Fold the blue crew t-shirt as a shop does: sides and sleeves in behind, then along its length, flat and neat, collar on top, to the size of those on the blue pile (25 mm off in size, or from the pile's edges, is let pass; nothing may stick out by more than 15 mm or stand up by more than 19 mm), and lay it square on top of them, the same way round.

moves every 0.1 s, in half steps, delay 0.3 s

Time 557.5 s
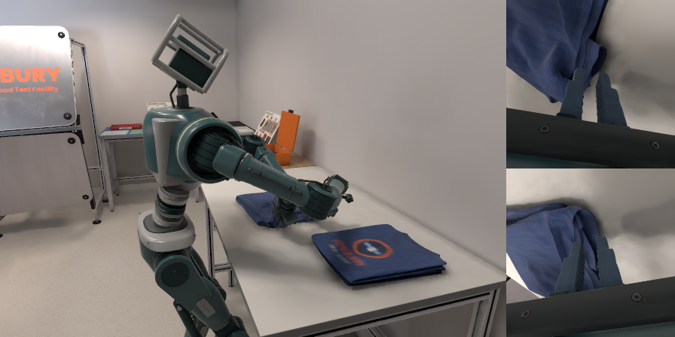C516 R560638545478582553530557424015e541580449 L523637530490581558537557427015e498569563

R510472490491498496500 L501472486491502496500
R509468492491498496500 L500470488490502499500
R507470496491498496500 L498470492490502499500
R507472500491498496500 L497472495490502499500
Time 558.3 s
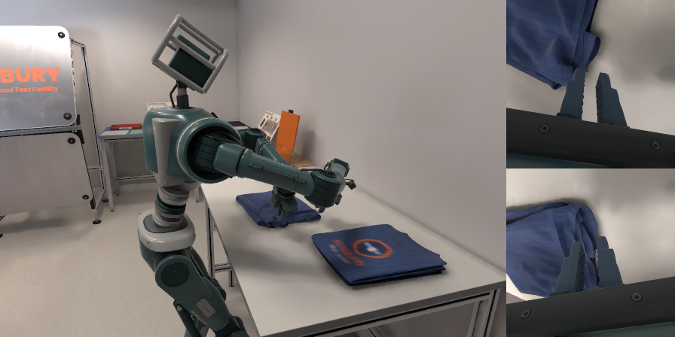C516 R563627542483590541534545417015e544573450 L524627526495589546537544418015e499564568

R508476509491500496500 L490478503489500502500e501474522
R507478512491500496500 L490478503489500502500e499476526
R508478514491500496500 L490478506489498502500e499472526
R507478517491500496500 L488478507489498504500e497474530
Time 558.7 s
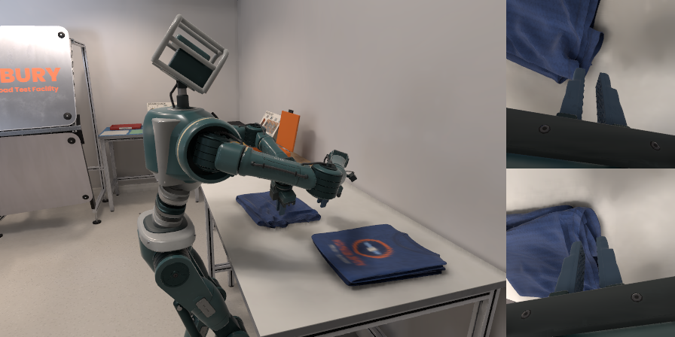C516 R565622544486593535535538414015e545569454 L522622526496592539537538415015e499560574

R507480517492500498500 L487480510489498504500e494480534
R505488513 L491488505
R500498504
hold
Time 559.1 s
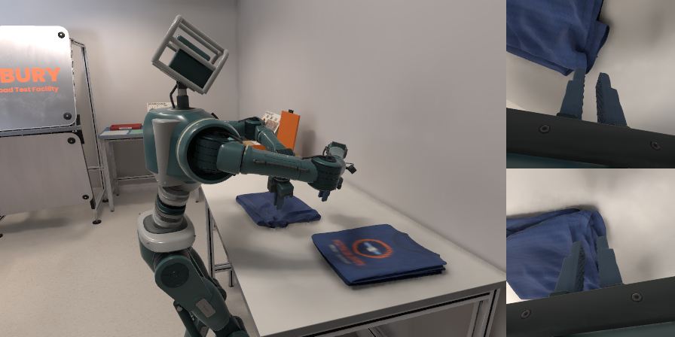C516 R567617547488595528536531412015e546565460 L520617527494595531537531413015e499554580

L500500500
L499500503500500500521
L503500510499496498500
L507502519500490496500
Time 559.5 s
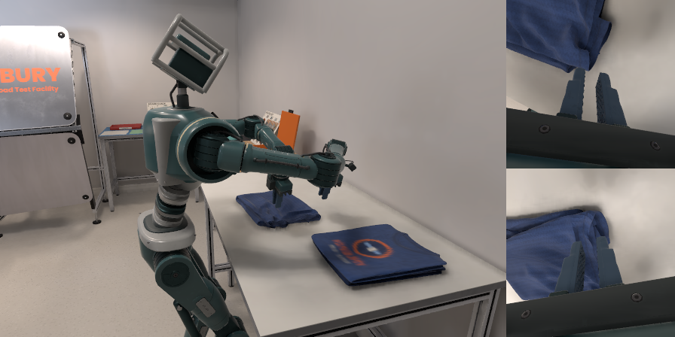C516 R567617548488595527536530412015e547564462 L519617528493595529538530412015e499553582

L511502526499486494500
L511502531499484494500
L511502535499480494500
L513504539499478494500
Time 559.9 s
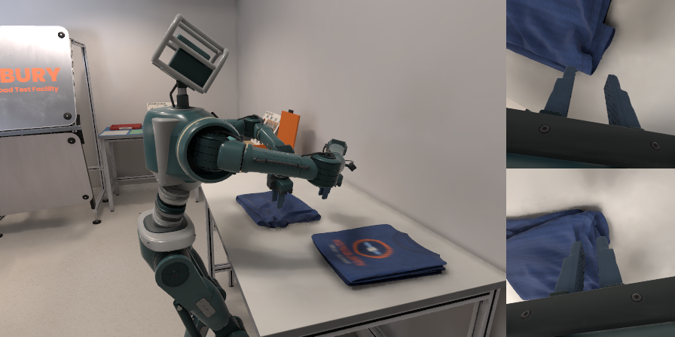C516 R567617548488595527536530412015e547564462 L520617531494596529543528414036e498553584

L515504542498478492500
L516504544498476492500
L517504546498474492500
L516504548497472490500
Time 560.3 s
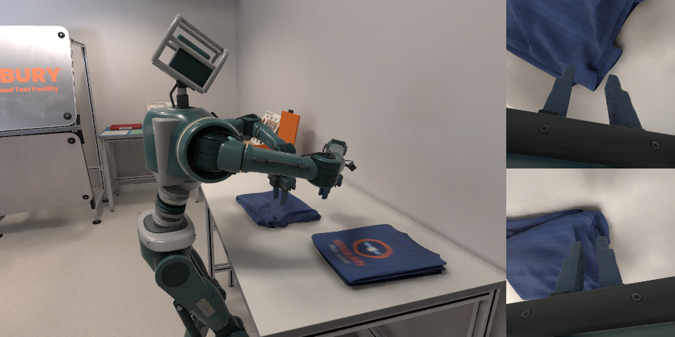C516 R567617548488595527536530412015e547564462 L522617538494596526556525421036e496553591

L519504552497472490500
L520504553497472490500
L520504553495470491500
L521504555495468491500
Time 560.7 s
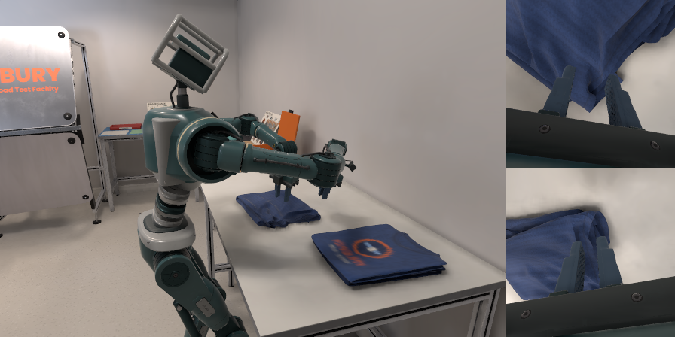C516 R567617548488595527536530412015e547564462 L527618550496597523574518436036e491553601

L520506558498468492500
L520506558498468492500
L522504557495468491500
L522504557495468491500
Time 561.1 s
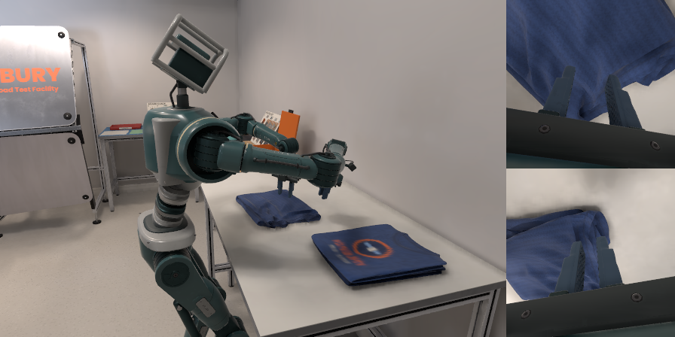C516 R567617548488595527536530412015e547564462 L531619562498598519588511455036e486554610

L519504556496468493500
L519504556496468493500
L521504555496470493500
L520506553496470493500
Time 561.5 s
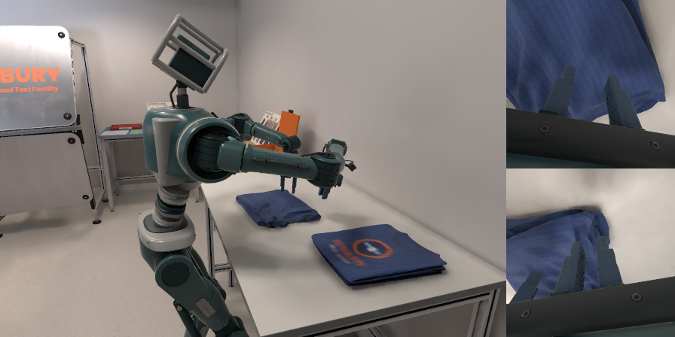C516 R567617548488595527536530412015e547564462 L535620575499599515597504477036e481555616

L519504552496470493500
L518504550497472495500
L516504548495472496500
L516504544495474496500
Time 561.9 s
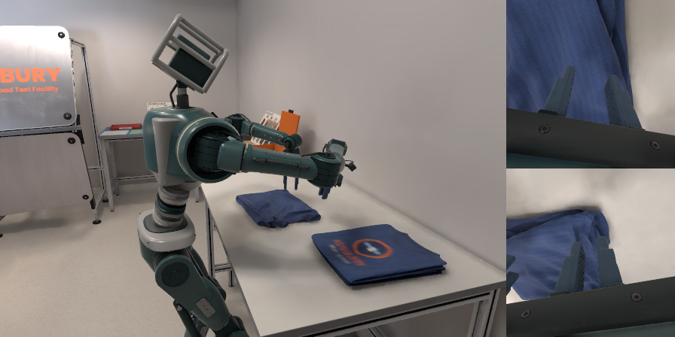C516 R567617548488595527536530412015e547564462 L539621585501599512600500497036e478556619

L515504542497476495500
L513502539497478495500
L511502535496480498500
L512502532496482498500
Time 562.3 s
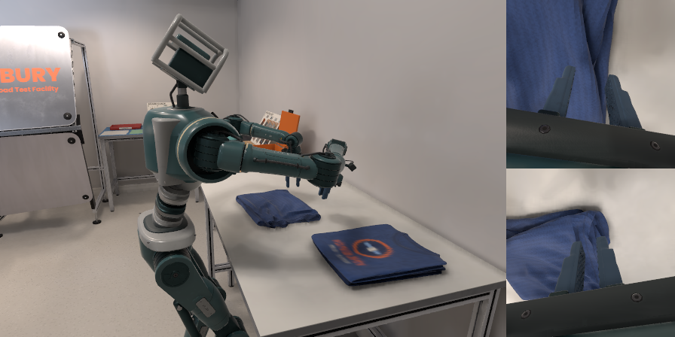C516 R567617548488595527536530412015e547564462 L543622595502600509598497518036e475557622

L512502528498484497500
L509502523499486498500
L504502514
hold
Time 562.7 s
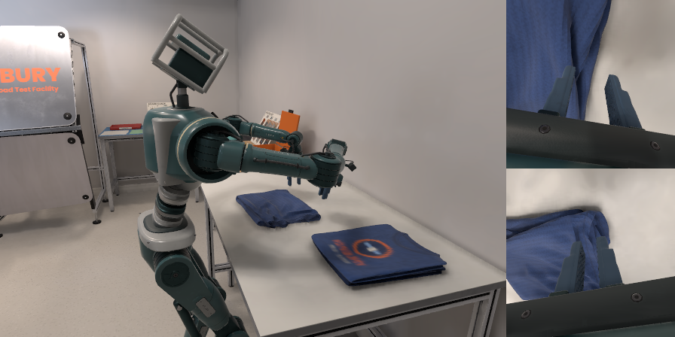C516 R567617548488595527536530412015e547564462 L546623602503600507595495532036e474558623

L500500500
hold
L500500500500500500492
L498508501500502500500
L496516500498504501500
L492524502499506503500
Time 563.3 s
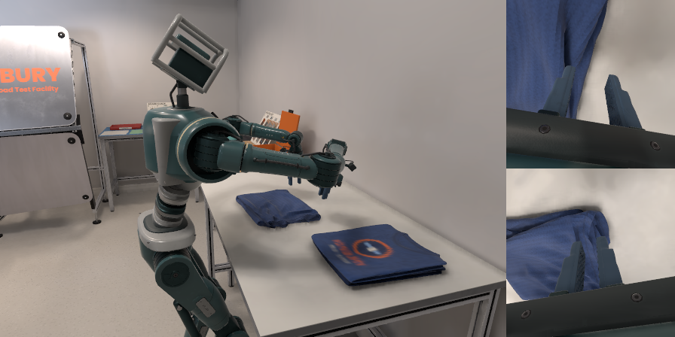C516 R567617548488595527536530412015e547564462 L546623605503600506593495537036e474558623

L490528503499506503500
L490530503499508503500
L490532503500508504500
L490532503500508504500
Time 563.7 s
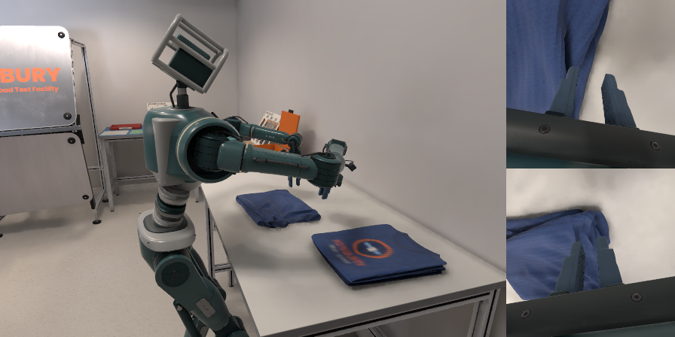C516 R567617548488595527536530412015e547564462 L545626605502600506594496534028e473559623

L492528502499508503500
L492524502499506503500
L494520501499504503500
L497510499
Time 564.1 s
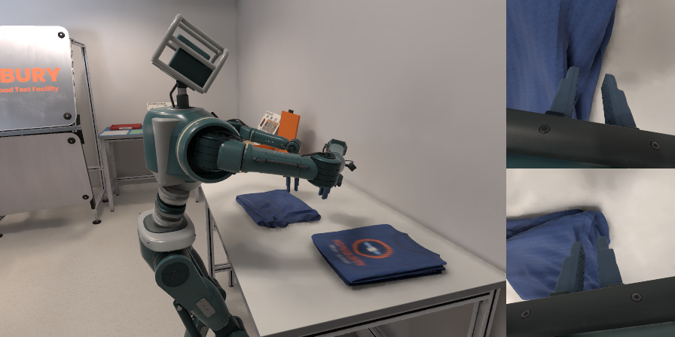C516 R567617548488595527536530412015e547564462 L543633606500600506596499529028e473562623

hold
hold
hold
L499504503
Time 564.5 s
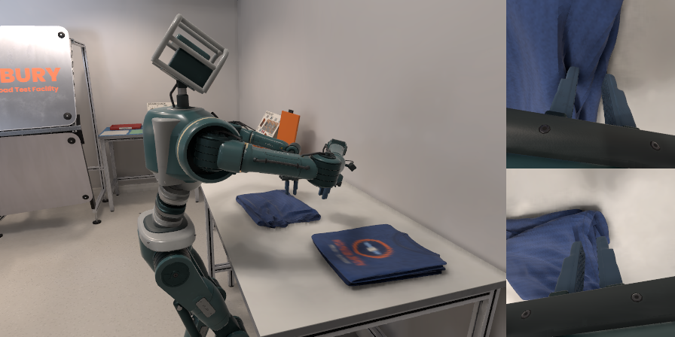C516 R567617548488595527536530412015e547564462 L542637606498600505597500525028e473564622

L499506503
L500510504
L500512504
L498512504
L498510504
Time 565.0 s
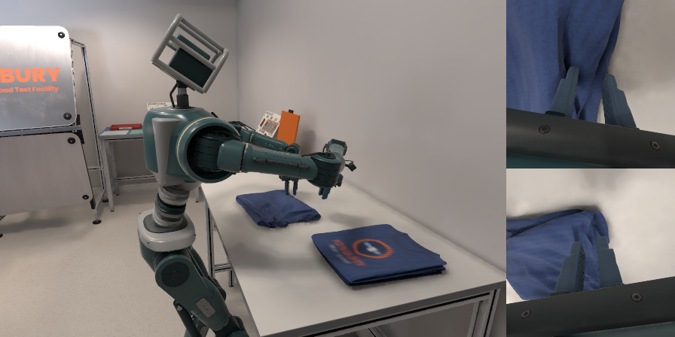C516 R567617548488595527536530412015e547564462 L542637606498600505597500526028e473565622

L498510504
L499508503
hold
hold
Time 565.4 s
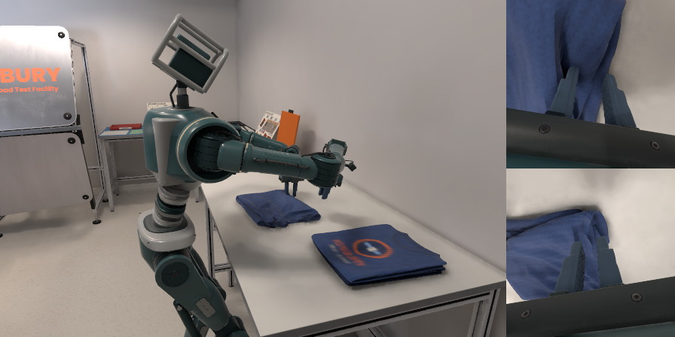C516 R567617548488595527536530412015e547564462 L542640607498600505597500526028e472566622

hold
L504502502500500500497
L506502503
L505502501
L505502501500500500497
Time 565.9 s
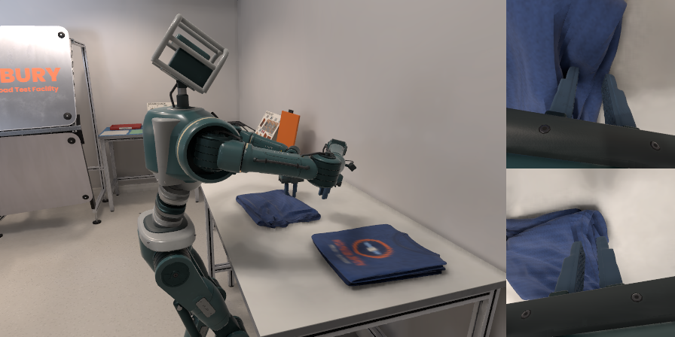C516 R567617548488595527536530412015e547564462 L542641608498600505597500526028e473566622

L505502501
L505502501500500500497
hold
L503500501499500498497
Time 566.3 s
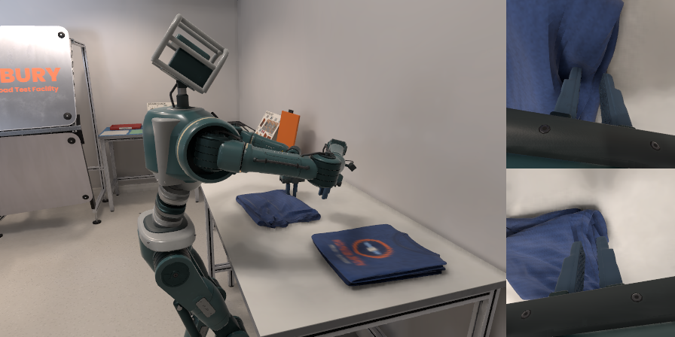C516 R567616548488595527536530412015e547564462 L543641608498600505597501526022e473566621

hold
L500502500500500500497
L500502500
L500500500500500500497
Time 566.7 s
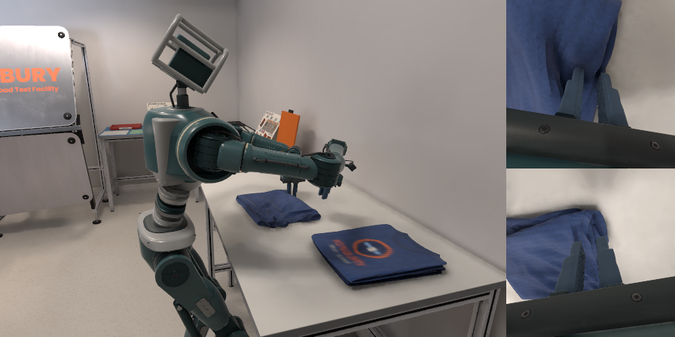C516 R567617548488595527536530412015e547564462 L544641608498600504597500526017e474566621

hold
L500500500502500499497
hold
L503500501500500500497
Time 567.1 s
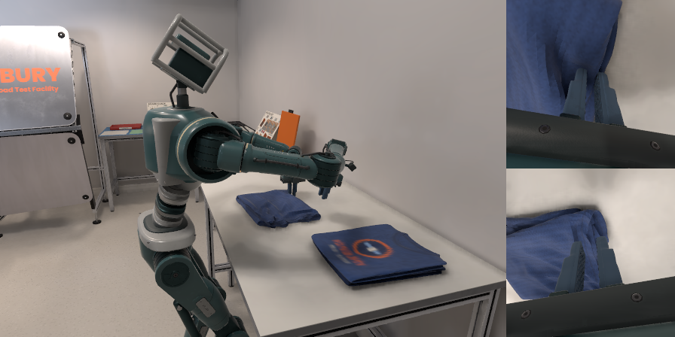C516 R567617548488595527536530412015e547564462 L544641608498600504597501526011e474566621

hold
L500502500
hold
hold
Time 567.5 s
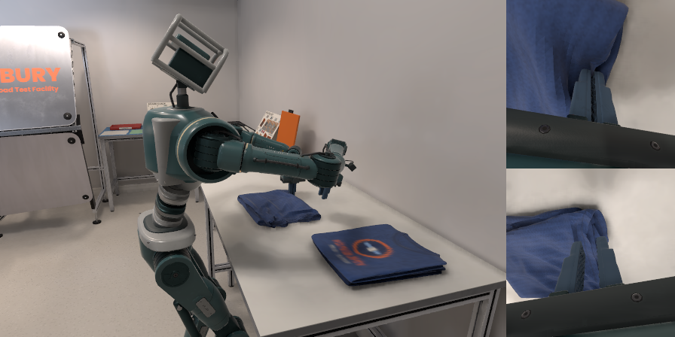C516 R567616548488595527536530412015e547564462 L544641608498600505597500526003e474566621

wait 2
L500500500
L500498500
L500496500
L502496499
L503494501
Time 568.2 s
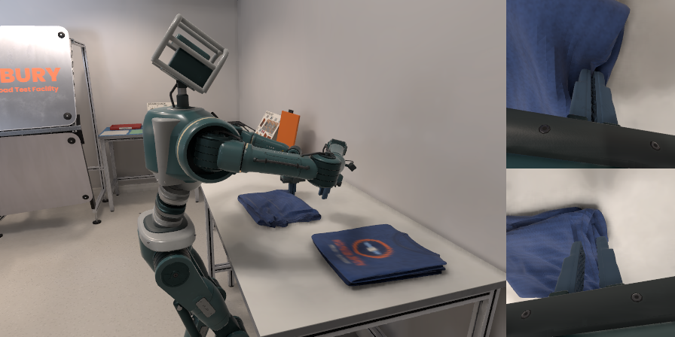C516 R567617548488595527536530412015e547564462 L544641608498600505597500526003e474566621

L503492501
L503490501501498497500
L504488502
L504488502501498497500
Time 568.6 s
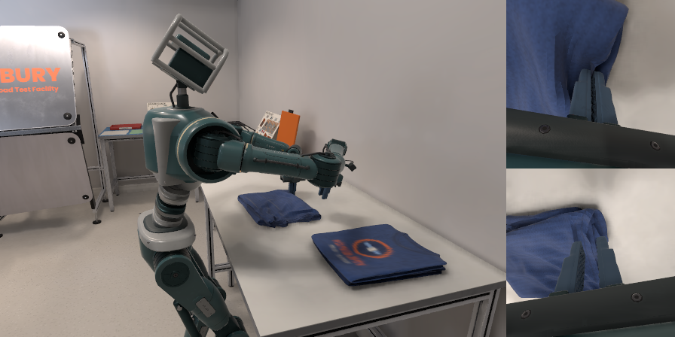C516 R567617548488595527536530412015e547564462 L544639608498600505597500526003e474566621

L504488502
L504488502501498497500
L506490503501498497500
L506492503501498497500
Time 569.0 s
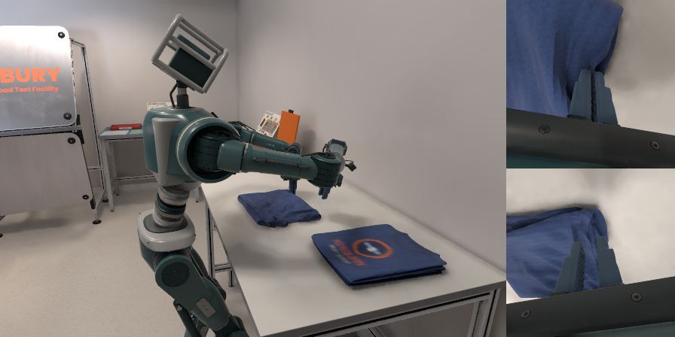C516 R567617548488595527536530412015e547564462 L545637608500600505596498527003e473565622

L507492505501498495500
L507492505501498495500
L507492505501498495500
L510492506501498495500
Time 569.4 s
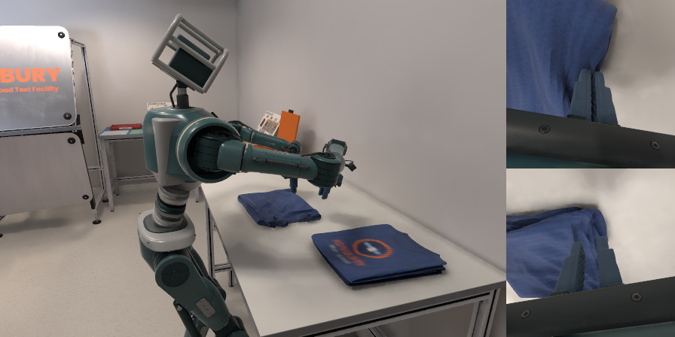C516 R567617548488595527536530412015e547564462 L546635609502600506596496528003e473564622

L511492507501498495500
L510494506501496495500
L506498503
hold
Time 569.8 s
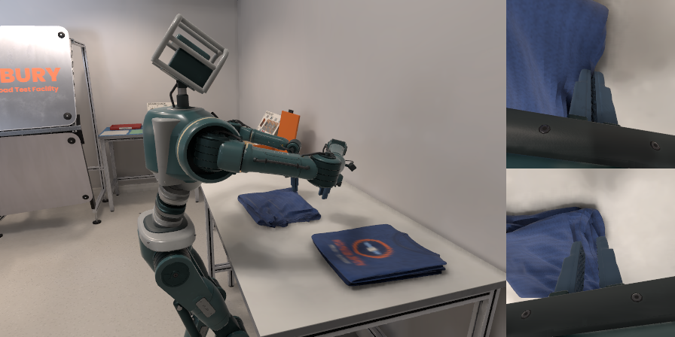C516 R567617548488595527536530412015e547564462 L548633610506600507595492530003e473563623

L500500500
hold
R500500500499500498527
R501502502498506501500
R499502503497512502500
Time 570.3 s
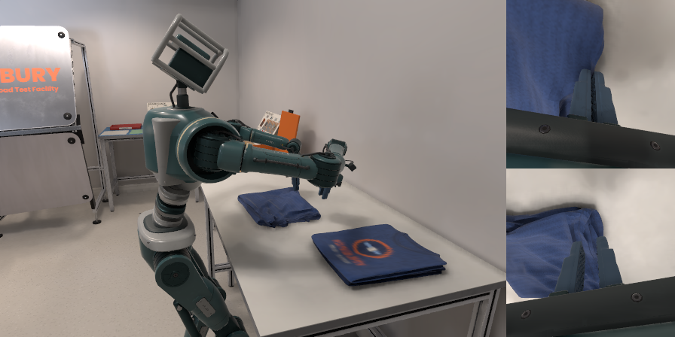C516 R567617548488595527536530412015e547564462 L549633611508599508594490531003e473563623

R499504503497516502500
R500504504495518503500
R500506504495520503500
R500506504495524503500
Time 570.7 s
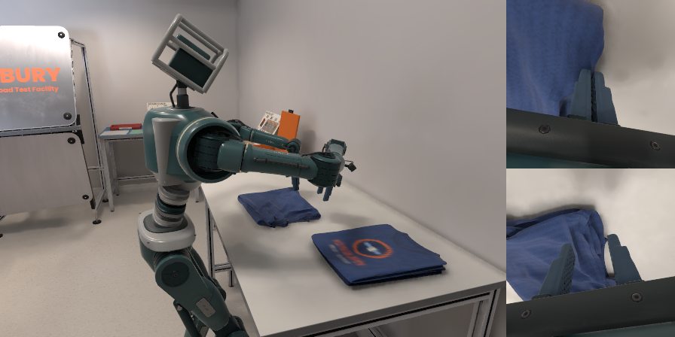C516 R567617548489596526531528409042e547563463 L549633611508599508594490531003e473563623

R499506505493526504500
R500506504493528504500
R500506504493530504500
R499506505494530506500
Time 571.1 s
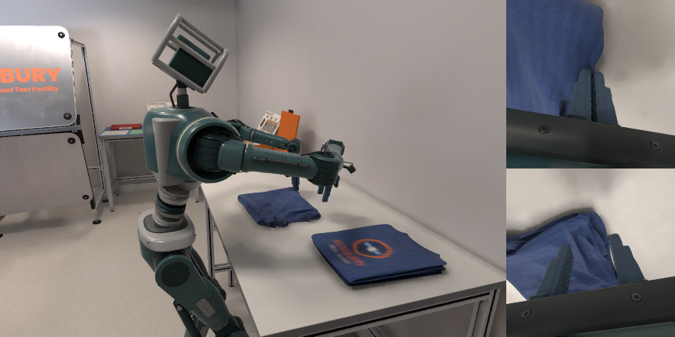C516 R567618549491597524512525404042e546563465 L549633611508599508594490531003e473563623

R499506505493532504500
R499508505493534504500
R500508507493534504500
R500510507493534504500
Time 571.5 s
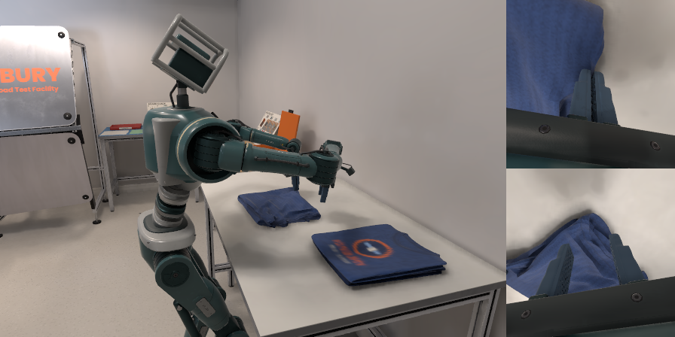C516 R567620551493598521489520403042e546563468 L549633611508599508594490531003e473563623

R500508507492534502500
R500508504492536502500
R501508506495536503500
R500508507495536503500
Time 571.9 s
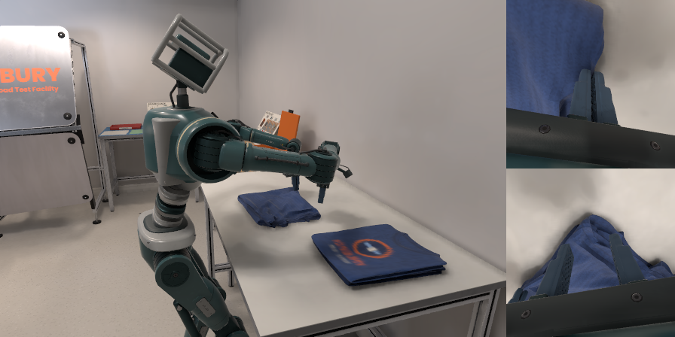C516 R567621552495598518466515407042e546563470 L549633611508599508594490531003e473563623

R499508505494534501500
R499506505494534501500
R499506505496532500500
R500508504496532500500
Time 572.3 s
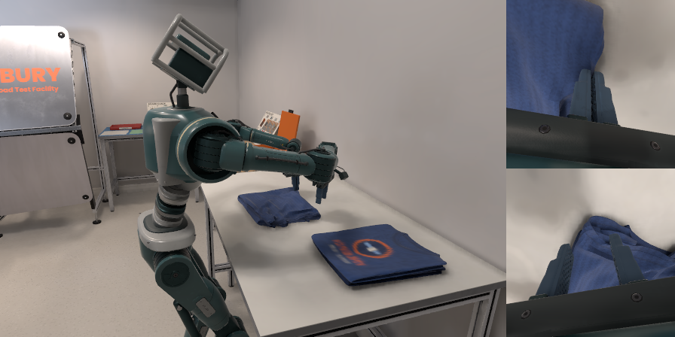C516 R567623553498599514442510419042e545564473 L549633611508599508594490531003e473563623

R500508504496530500500
R500506507496528500500
R499506505496528500500
R500506504497526499500
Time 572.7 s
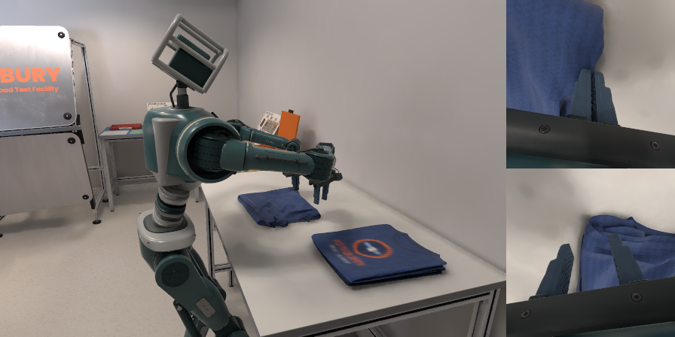C516 R567625554501599510422507438042e545564477 L549633611508599508594490531003e473563623

R500506504497522499500
R500504504497520499500
R499504503498518501500
R501502502500514500500
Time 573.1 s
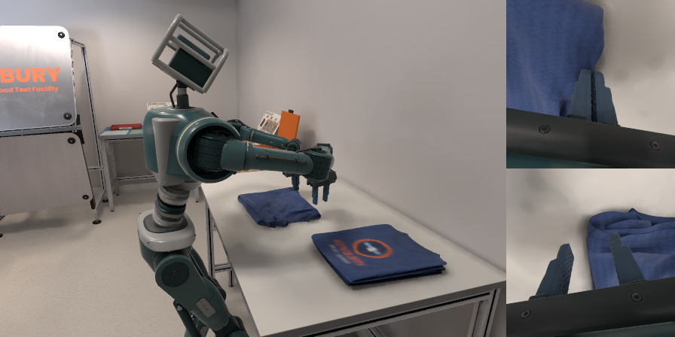C516 R567626555502600508412506452042e544564479 L549633611508599508594490531003e473563623

R500502500500508500500
R498500501
hold
hold
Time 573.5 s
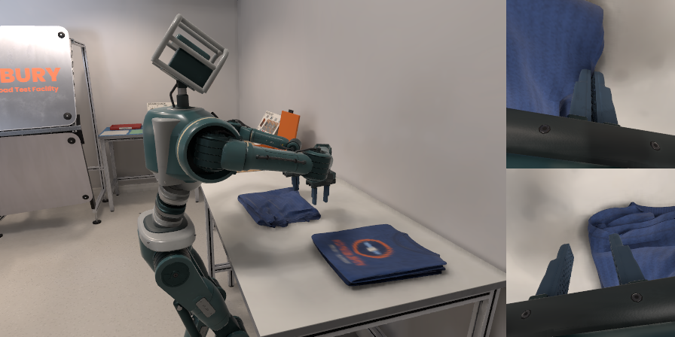C516 R567627556503600507407505463042e544565480 L549633611508599508594490531003e473563623

R499512503498500501497
R498526504
R496532505498500501500
R498528504499500503500
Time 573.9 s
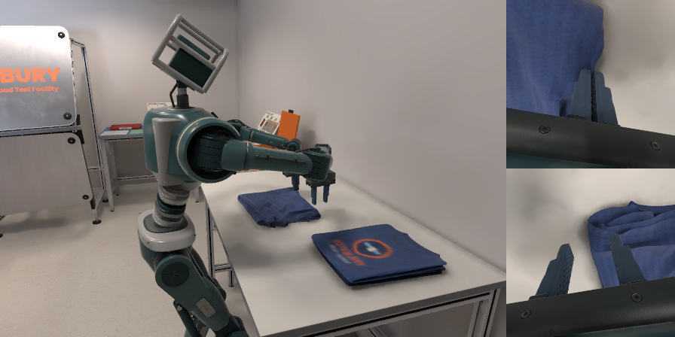C516 R566627556503600506407505463042e544565480 L549633611508599508594490531003e473563623

R498524504499500503500
R497522502498500501500
R497522502498500501500
R498520501498500501500
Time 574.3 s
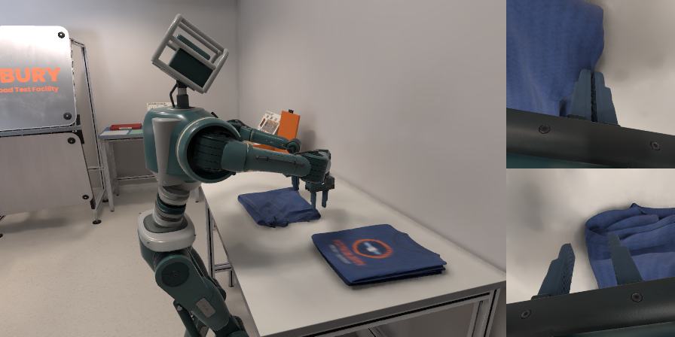C516 R566633557501600505407503463039e542567483 L549633611508599508594490531003e473563623

R500516500498500501500
R501514502499500503500
R501514502
R498512501498500501500
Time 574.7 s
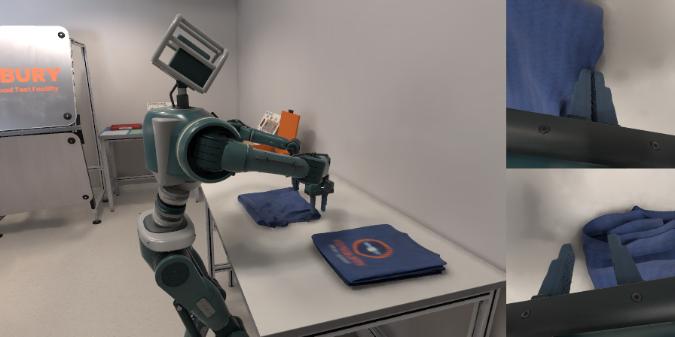C516 R565638557500600504407502463039e541570485 L549633611508599508594490531003e473563623

hold
hold
hold
R499500498500500500497
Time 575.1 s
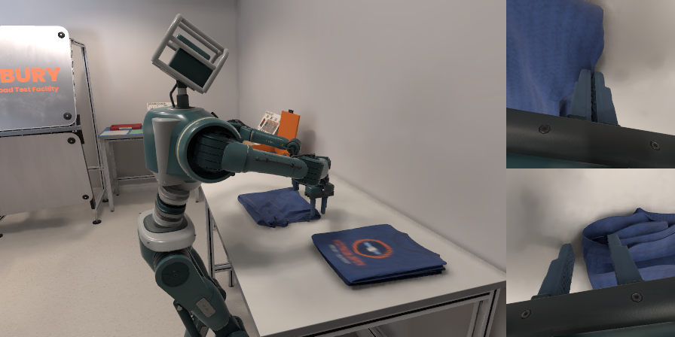C516 R565640558499600503407500463039e540571486 L549633611508599508594490531003e473563623

R497500499
R496500500
R496500500500500500497
R497500499
R497500499500500500497
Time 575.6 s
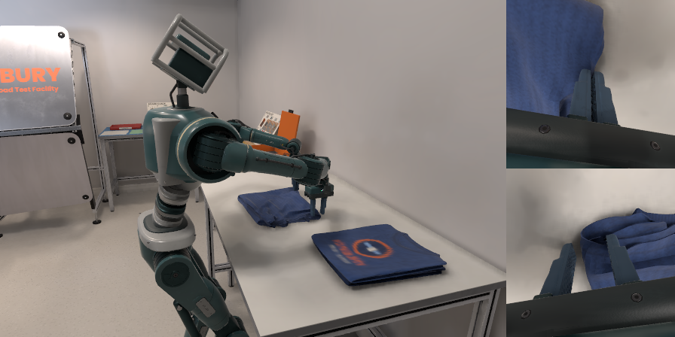C516 R565640557499600503407500463036e540571486 L549633611508599508594490531003e473563623

R497500499
R497500499500500500497
R497500499
R497500499500500500497
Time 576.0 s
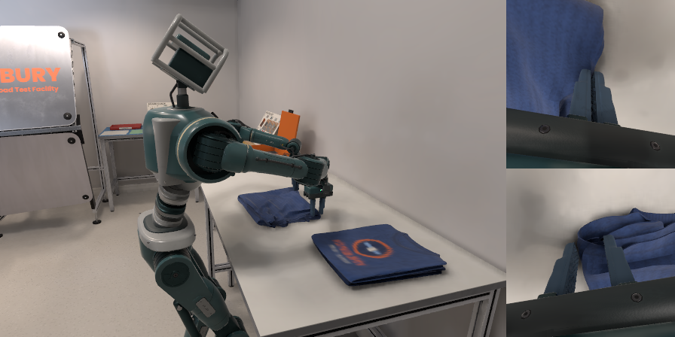C516 R564640557499600503407500463030e540571486 L549633611508599508594490531003e473563623

hold
R499500498500500500497
hold
R500500500500500500497
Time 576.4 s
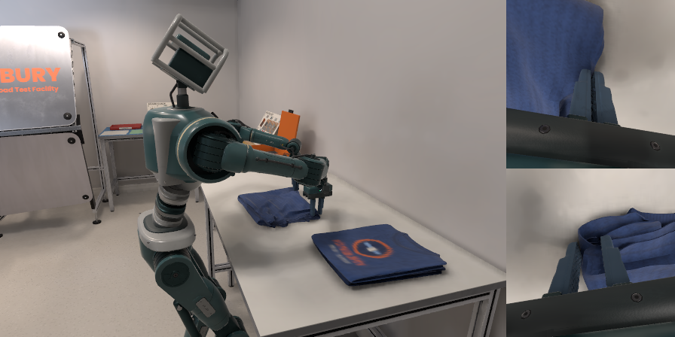C516 R563640557499600503407500463024e540571485 L549633611508599508594490531003e473563623

hold
R498498501500500500497
hold
R500500500500500500497
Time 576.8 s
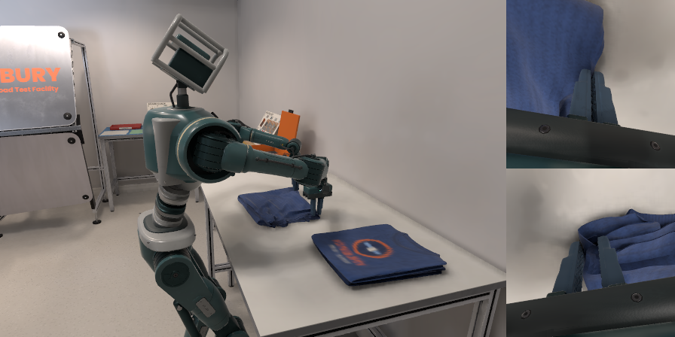C516 R563640557499600503407500463018e541571485 L549633611508599508594490531003e473563623

hold
R500500500500500500497
R500500500
R500502500500500500497
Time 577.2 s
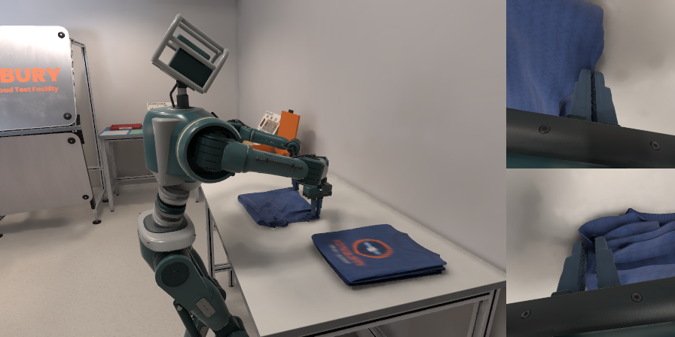C516 R563640557499600503407500463012e541571485 L549633611508599508594490531003e473563623

hold
R498502501
R498502501
hold
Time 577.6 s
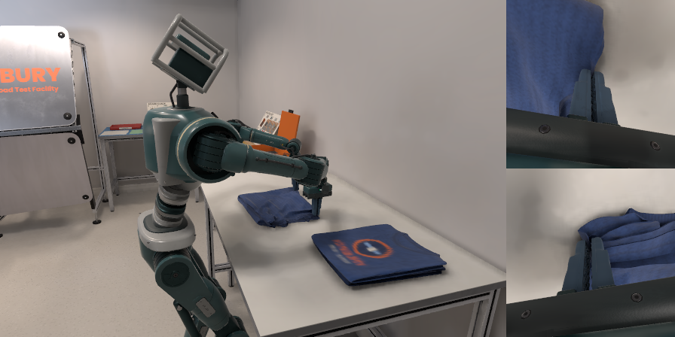C516 R563640557499600503407500463004e541571485 L549633611508599508594490531003e473563623

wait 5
R500498500
hold
R500496500
R500492500
R502490499
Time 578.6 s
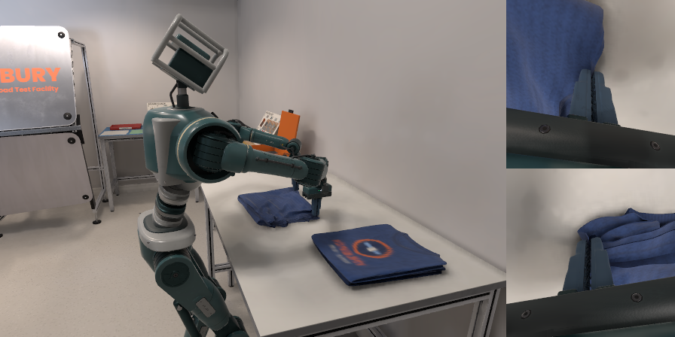C516 R563640557499600503407500463004e540571485 L549633611508599508594490531003e473563623

R503486498501500497500
R504484500500500496500
R506484499500502496500
R506484499500502496500
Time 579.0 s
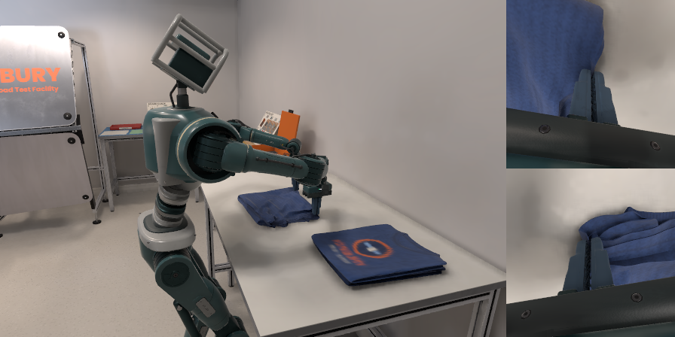C516 R563639557499600503407500463004e541571485 L549633611508599508594490531003e473563623

R506486499501502495500
R506490499
R506492499500500496500
R506492499500500496500
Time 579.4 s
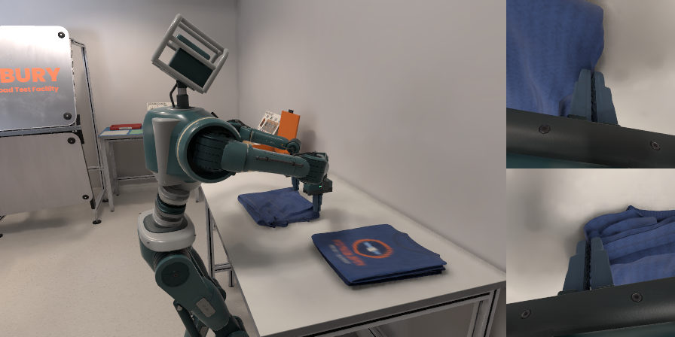C516 R564635557503600503407504464004e542569484 L549633611508599508594490531003e473563623

R506494499500502496500
R508494498500502496500
R509494499500502496500
R509496499
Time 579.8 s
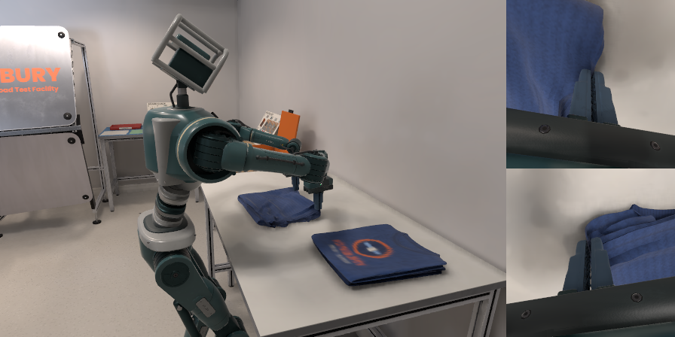C516 R565633557506600503407507465004e542567483 L549633611508599508594490531003e473563623

R504498500499500498500
hold
hold
hold
